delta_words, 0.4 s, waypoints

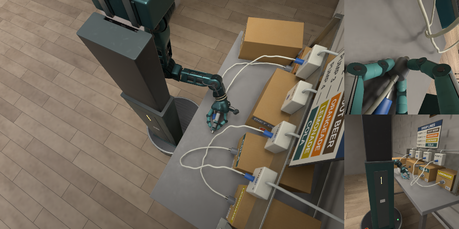R 113 1005 278, -29 54 -79, -91 -42 5, 28, tips 0 -23 151, 17 10 152, -21 12 151. Base. Camera 1028, -11 94 33, 99 11 0

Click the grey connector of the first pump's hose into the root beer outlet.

R up 3 tipaway 0 close 16t500531481i463478467m537479472 B500500500
